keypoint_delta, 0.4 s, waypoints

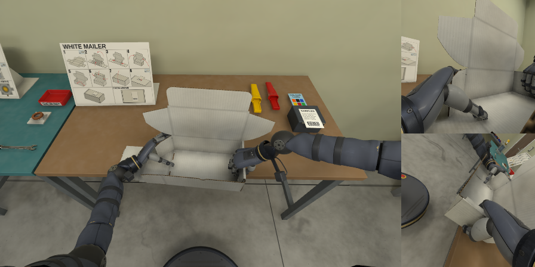R 155 655 322, 5 100 1, -100 5 8, 4, tips 16 40 122, 21 58 124, 4 59 123, -12 60 120, -27 58 109. L -117 638 421, 88 42 22, -11 63 -76, 96, tips 29 13 123, 21 -108 123, 4 -106 125, -12 -107 122, -28 -105 102. Base. Head 0 52. Camera 1482, 0 78 62, 100 0 0

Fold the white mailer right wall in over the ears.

R504518501496500498505500497t500505499i500495499m500503501r500499501l500500500 L503513499495504511499503498t464507492i504500499m500500500r500500499l500500500 B500500500 E501499
